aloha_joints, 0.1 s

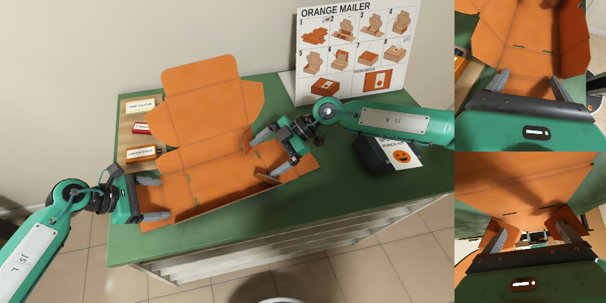R joints 61 44 -78 93 -69 48 -61, 601 -100 43, 2 77 -64, -100 2 -1, 106. L joints 51 50 -66 87 -65 59 -75, 603 199 17, 0 -77 -64, -100 1 0, 90. Torso joints 660. Base. Camera 300 123 612, 52 -20 -83, -37 -93 -1
[0.892, 0.872, -1.159, 1.511, -1.131, 1.032, -1.309, 0.82, 1.063, 0.775, -1.368, 1.616, -1.199, 0.843, -1.062, 0.97, 0.660, 0.000, 0.000, 0.000]

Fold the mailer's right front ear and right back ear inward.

[0.890, 0.871, -1.165, 1.510, -1.140, 1.027, -1.307, 0.82, 1.067, 0.758, -1.373, 1.614, -1.210, 0.835, -1.045, 0.97, 0.660, 0.000, 0.000, 0.000]
